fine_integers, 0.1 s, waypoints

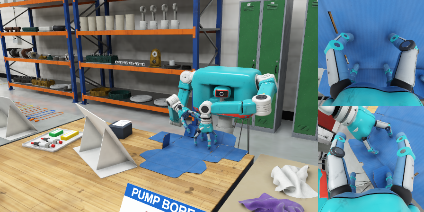R 387 -52 898, 22 82 -52, -14 -50 -85, 126, tips 0 -72 123, 72 0 123, 0 73 123, -72 0 123. L 442 51 814, 0 0 -100, 69 -73 0, 97, tips 0 55 123, 56 0 123, 0 -55 123, -56 0 123. Base. Camera 1825 674 1454, -80 -54 -26, -56 83 -2
38706,-5162,89776,-21031,2832,-1513,12610,0,-7239,12311,7233,0,12332,0,7329,12329,-7250,0,12326,44180,5128,81447,-29162,-11591,-26,9737,0,5549,12323,5576,0,12298,0,-5528,12271,-5588,0,12265,0,0,0

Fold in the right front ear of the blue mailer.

38745,-5091,89739,-21048,2910,-1529,12610,0,-7166,12382,7235,0,12329,0,7470,12277,-7260,0,12319,44110,5238,80651,-29180,-11601,-77,9791,0,5541,12326,5546,0,12412,0,-5498,12305,-5981,0,12362,15,3,-9
